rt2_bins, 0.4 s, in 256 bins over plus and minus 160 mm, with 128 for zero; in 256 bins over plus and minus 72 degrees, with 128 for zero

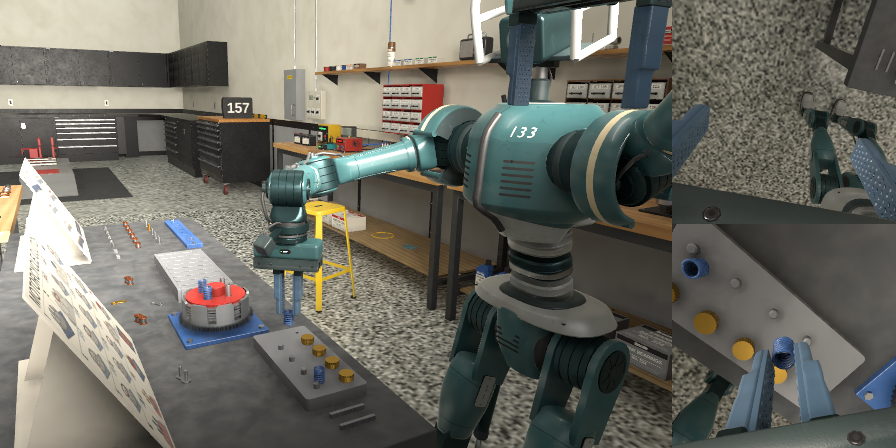R 511 -66 998, 1 0 -100, 81 -58 1, 17. L 435 408 1361, 0 0 -100, 0 -100 0, 110. Base. Camera 836 738 1355, -45 -86 -23, -89 46 1

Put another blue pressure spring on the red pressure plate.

0 143 55 151 128 128 108 255 128 128 128 128 128 128 0 128 128 128
